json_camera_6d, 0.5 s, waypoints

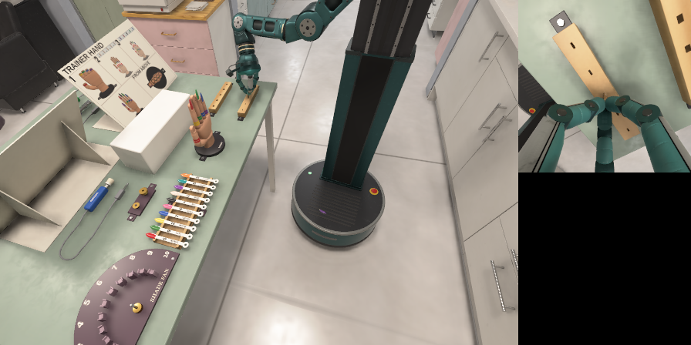R -44 -343 1077, -1 60 80, -23 -78 58, 2, tips 0 -8 153, 8 5 154, -9 5 153. Base. Camera 1556, -7 -61 -79
{"arm": {"position": [-0.044, -0.343, 1.077], "rotation": [-0.972, 0.182, -0.145, -0.233, -0.783, 0.577], "gripper": 0.002, "thumb": [0.000, -0.008, 0.153], "index": [0.008, 0.005, 0.154], "middle": [-0.009, 0.005, 0.153]}, "base": [0.000, 0.000, 0.000]}

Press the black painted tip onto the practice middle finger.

{"arm": {"position": [-0.044, -0.342, 1.078], "rotation": [-0.973, 0.182, -0.145, -0.233, -0.783, 0.577], "gripper": 0.007, "thumb": [0.000, 0.008, 0.142], "index": [-0.013, -0.008, 0.137], "middle": [0.012, -0.007, 0.138]}, "base": [0.000, 0.000, 0.000]}
